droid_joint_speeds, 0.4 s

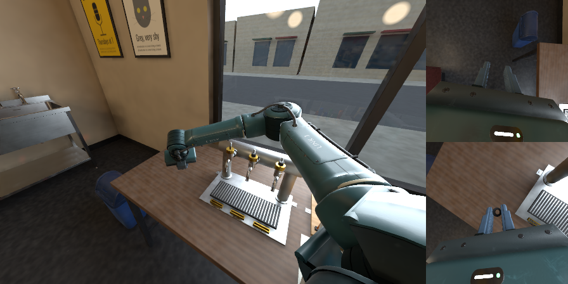R joints 99 31 -110 92 -114 69 84, 591 -166 206, 48 -14 -87, -28 -96 0, 18. L joints 115 73 -95 108 -104 86 53, 499 402 386, 51 19 -84, 33 -94 -1, 32. Torso joints 415. Base. Head -29 30. Camera 108 -44 608, 75 -42 -51, -49 -87 0

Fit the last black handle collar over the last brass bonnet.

[0.37, 0.35, 0.00, 0.18, 0.25, 0.44, 0.28, 0.92, 0.01, 0.00, 0.00, -0.01, 0.01, 0.01, -0.01, 0.71, -0.004, 0.000, 0.000, 0.000, 0.00, 0.00]
